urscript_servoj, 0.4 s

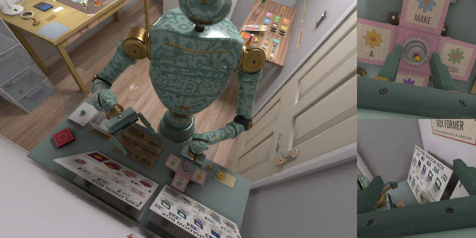R joints 4 40 2 137 -120 50 -30, 430 -172 391, 67 74 -9, 74 -67 -1, 110. L joints 31 16 -54 104 59 -112 -109, 420 50 92, 28 -11 -95, -38 -93 0, 44. Torso joints 417. Base. Camera 665 -71 963, -51 5 -86, -7 99 10
servoj([0.0716, 0.6947, 0.0312, 2.3906, -2.0961, 0.8683, -0.5164]) # right
rq_move(0) # right
servoj([0.5487, 0.2848, -0.9410, 1.8160, 1.0317, -1.9574, -1.8939]) # left
rq_move(153) # left
set_torso([0.417])
set_base([0.000, 0.000, 0.0000])

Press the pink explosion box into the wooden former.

servoj([0.6155, 0.1989, -0.9283, 1.6081, 1.2208, -2.0964, -1.8701]) # left
